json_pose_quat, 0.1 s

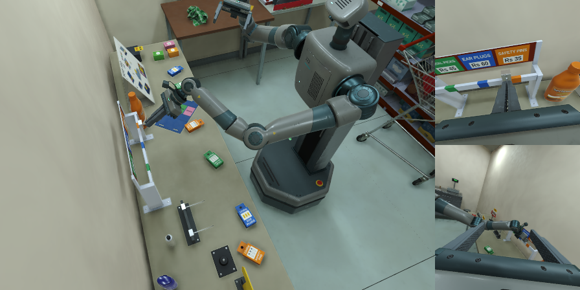R 412 -311 474, 56 82 -7, 81 -54 22, 128. L 880 -84 231, 82 0 -58, 0 -100 0, 3. Base. Camera 839 711 1093, -19 -55 -81, -94 34 0
{"right": {"position": [0.412, -0.311, 0.474], "rotation": [0.249, -0.604, -0.413, -0.635], "gripper": 0.128}, "left": {"position": [0.880, -0.084, 0.231], "rotation": [0.002, -0.889, 0.000, -0.459], "gripper": 0.003}, "base": [0.000, 0.000, 0.000]}

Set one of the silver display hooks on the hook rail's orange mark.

{"right": {"rotation": [0.249, -0.604, -0.414, -0.634]}, "left": {"position": [0.894, -0.113, 0.224], "rotation": [0.000, -0.887, 0.001, -0.461], "gripper": 0.000}}
